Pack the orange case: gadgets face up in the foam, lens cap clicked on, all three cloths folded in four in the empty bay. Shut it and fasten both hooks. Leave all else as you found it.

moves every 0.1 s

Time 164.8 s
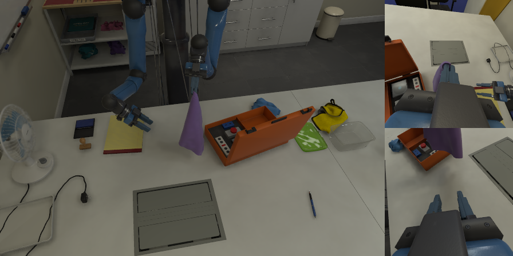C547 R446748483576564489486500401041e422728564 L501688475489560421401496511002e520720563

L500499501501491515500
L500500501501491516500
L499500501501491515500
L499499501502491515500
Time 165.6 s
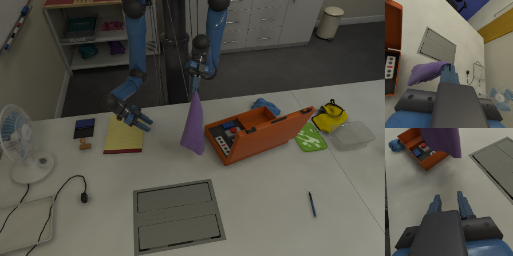C547 R446748483576564489486500401041e422728565 L500687476484559421416450480002e522720564

L499500501505491515500
L499500502505492515500
L499500502504492515500
L499500501504491514500
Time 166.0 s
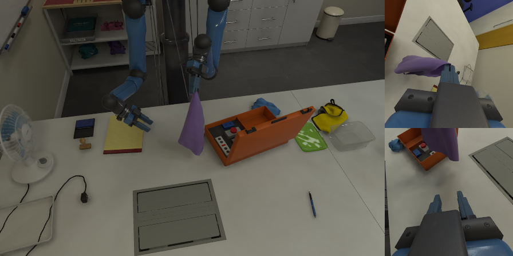C547 R446748483576564489486500401041e422728565 L500688477480560423433434466003e522720563

L499500501505491514500
L499499502505491515500
L498499502504491515500
L498500501504491514500
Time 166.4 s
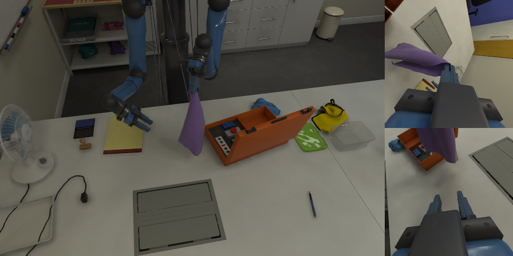C547 R446748483576564489486500401041e422728565 L499688477477561424454424453003e523720562

L499500501504491514500
L499499501504491515500
L499499501504491515500
L499500501504491515500
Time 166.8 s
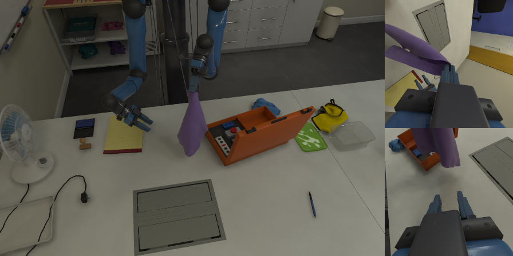C547 R446748483576564489486500401041e422728565 L498687478474560425480420443003e523720562

L499500502505491515500
L499499502505491514500
L499499501504492514500
L499499501503493513500
